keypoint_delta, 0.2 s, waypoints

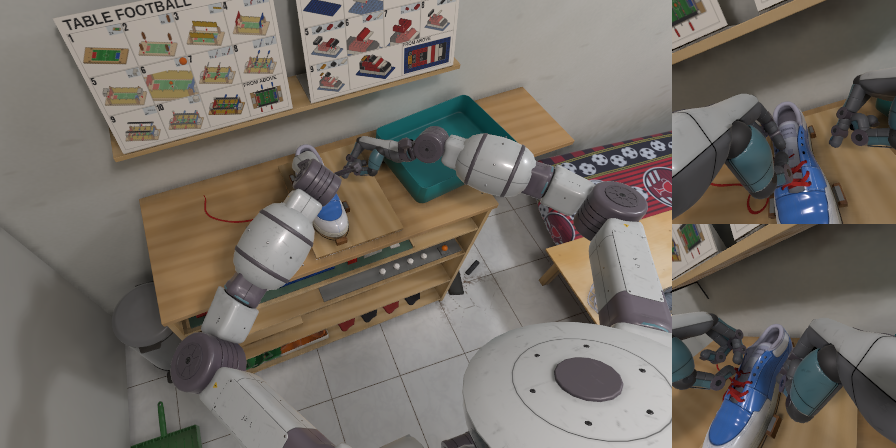R 36 945 785, -65 64 -40, -53 0 85, 0, tips 30 55 100, 26 60 154, 8 54 93. L -53 928 737, 14 97 21, 52 11 -84, 0, tips 24 -45 133, 27 -72 135, 9 -54 89. Base. Camera 1826, 0 84 54, 100 0 0

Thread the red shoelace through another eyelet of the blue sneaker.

R500500499499500502500500502t500500500i500500500m500500500 L445516489583468500581472511t500506500i500496500m500500504 B501500500
